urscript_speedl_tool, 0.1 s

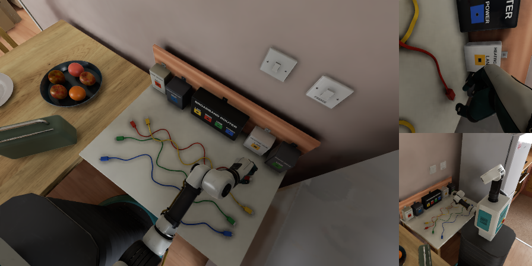R 243 747 158, 64 74 -21, 32 0 95, 17, tips 15 24 124, 16 69 126, 6 43 74, -10 40 66, -21 39 59. Base. Camera 787, 6 91 41, 100 -7 0

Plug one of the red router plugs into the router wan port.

speedl(in_tool([0.012, -0.001, 0.019, -0.02, 0.00, -0.04]), a=5)
rq_move(209)
set_thumb([0.000, 0.000, 0.000])
set_index([0.000, 0.000, 0.000])
set_middle([0.000, 0.000, 0.000])
set_ring([0.000, 0.000, 0.000])
set_little([0.000, 0.000, 0.000])
set_base([0.000, 0.000, 0.00])
